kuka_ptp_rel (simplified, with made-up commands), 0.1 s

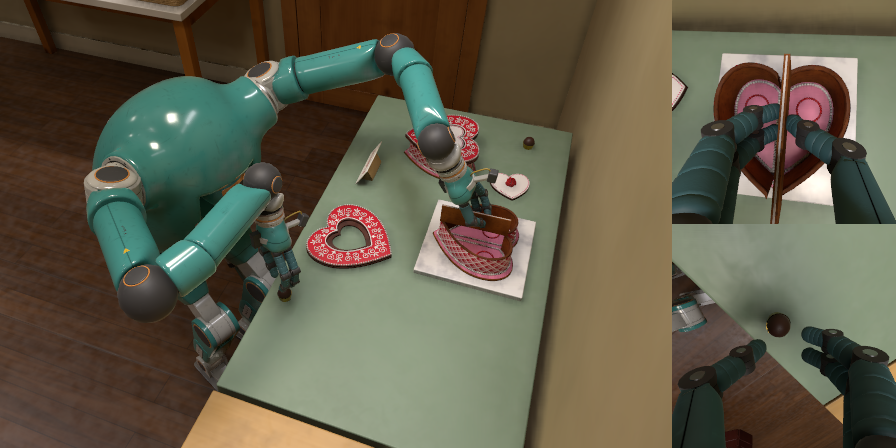R joints 122 55 -69 129 -87 100 -66, 401 -85 868, 19 -12 -97, 96 -21 21, 34, tips 0 -26 146, 12 25 147, -12 25 147. L joints -44 147 81 84 -99 77 -21, 653 292 910, 43 27 -86, 38 -92 -10, 1, tips 0 9 146, 12 -9 147, -12 -9 147. Torso joints 328. Base. Camera 1003 -574 1838, -46 51 -73, 76 65 -2

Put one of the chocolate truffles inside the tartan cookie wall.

R: GRIP(33.4)
L: PTP_REL {A1 -0.14, A2 -0.17, A3 0.02, A4 -0.90, A5 0.83, A6 -0.08, A7 -0.70}
L: GRIP(0.0)
